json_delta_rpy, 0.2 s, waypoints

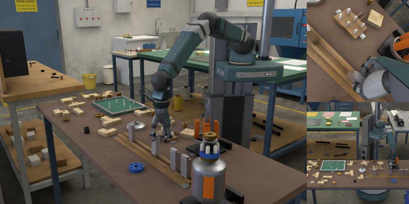R 479 -501 94, 32 -51 -80, -42 68 -60, 12, tips 18 55 118, 24 81 98, 4 82 104. Base. Camera 1526 -570 569, -95 7 -29, 8 100 -2

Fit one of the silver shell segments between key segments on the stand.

{"arm": {"position": {"x": -3.7, "y": 11.1, "z": 41.5}, "rotation": {"roll": 0.0, "pitch": 0.0, "yaw": 0.1}, "grip": 0.00, "thumb": {"thumb_x": 1.9, "thumb_y": 11.6, "thumb_z": -6.9}, "index": {"index_x": -0.2, "index_y": -2.2, "index_z": 0.1}, "middle": {"middle_x": 0.0, "middle_y": -2.7, "middle_z": -0.1}}}
